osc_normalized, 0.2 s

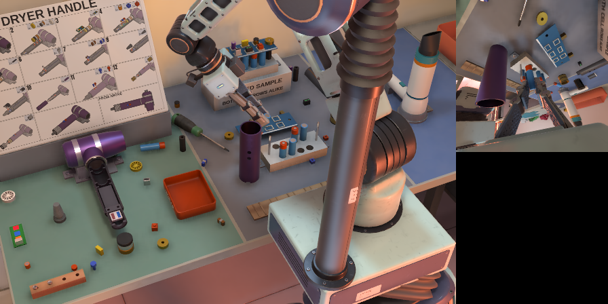R 432 22 130, -26 -55 -79, 91 -42 0, 16. Base. Camera -633 562 1125, 67 -29 -68, -39 -92 0

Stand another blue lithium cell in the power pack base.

[-0.024, -0.163, -0.044, -0.192, 0.100, -0.051, 1.00, 0.000, 0.000, 0.000]
